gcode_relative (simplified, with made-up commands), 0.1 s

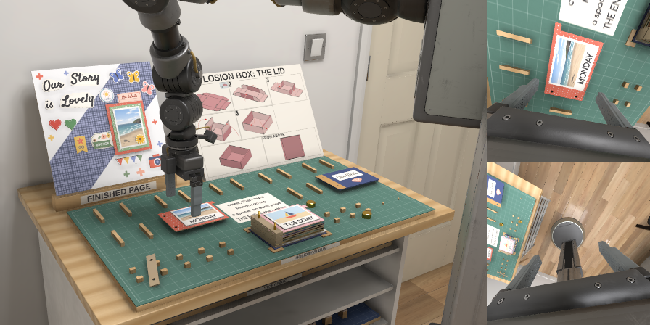R 305 -86 1318, 0 0 -100, 0 -100 0, 110. L 192 637 912, 0 -1 -100, -63 -78 1, 110. Base. Camera -842 189 1448, 89 27 -37, 30 -95 3

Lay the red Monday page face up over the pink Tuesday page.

G4 P0
